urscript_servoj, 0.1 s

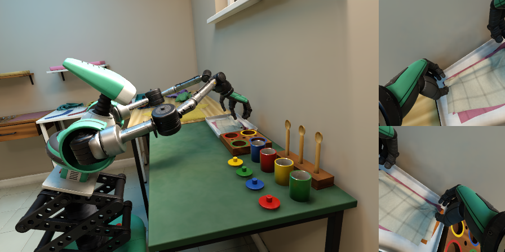R joints 127 5 -75 43 61 -79 40, 795 -28 860, 0 1 -100, 100 -4 0, 27, tips 15 26 124, 21 68 125, 4 68 125, -13 68 122, -27 70 110. L joints 126 22 -77 51 70 -74 26, 809 154 858, 1 0 -100, -100 5 -1, 26, tips 15 -26 124, 21 -67 125, 4 -67 126, -13 -68 122, -28 -70 109. Torso joints 31. Base. Camera 369 -1016 1189, 16 93 -31, 97 -21 -11
servoj([2.2114, 0.0791, -1.3119, 0.7529, 1.0729, -1.3708, 0.7062]) # right
rq_move(184) # right
set_thumb([0.015, 0.026, 0.124]) # right
set_index([0.021, 0.068, 0.125]) # right
set_middle([0.004, 0.068, 0.125]) # right
set_ring([-0.013, 0.068, 0.122]) # right
set_little([-0.027, 0.070, 0.110]) # right
servoj([2.2048, 0.3822, -1.3499, 0.8931, 1.2194, -1.2909, 0.4611]) # left
rq_move(186) # left
set_thumb([0.015, -0.026, 0.124]) # left
set_index([0.021, -0.067, 0.125]) # left
set_middle([0.004, -0.067, 0.126]) # left
set_ring([-0.013, -0.068, 0.122]) # left
set_little([-0.028, -0.070, 0.109]) # left
set_torso([0.031])
set_base([0.000, 0.000, 0.0000])

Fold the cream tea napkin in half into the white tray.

servoj([2.2377, 0.1289, -1.2908, 0.8697, 1.0768, -1.4459, 0.7527]) # right
rq_move(174) # right
set_thumb([0.015, 0.023, 0.124]) # right
set_index([0.021, 0.070, 0.125]) # right
set_middle([0.004, 0.071, 0.125]) # right
set_ring([-0.013, 0.071, 0.122]) # right
set_little([-0.027, 0.073, 0.110]) # right
servoj([2.2344, 0.4363, -1.3308, 1.0005, 1.2222, -1.3564, 0.5026]) # left
rq_move(175) # left
set_thumb([0.015, -0.023, 0.124]) # left
set_index([0.021, -0.070, 0.125]) # left
set_middle([0.004, -0.070, 0.126]) # left
set_ring([-0.013, -0.071, 0.122]) # left
set_little([-0.028, -0.073, 0.109]) # left
set_base([0.000, 0.000, 0.0003])
